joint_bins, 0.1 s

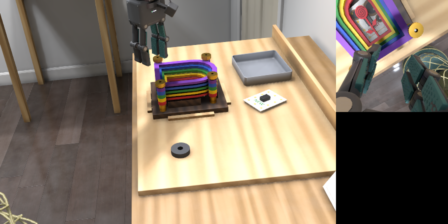R joints 162 14 17 113 -22 -56 98, 638 -170 166, -1 0 -100, -95 -31 1, 46. Torso joints 480. Camera 277 -1131 640, 32 78 -54, 90 -42 -8

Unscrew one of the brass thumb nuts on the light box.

130 123 117 128 137 131 148 105 128
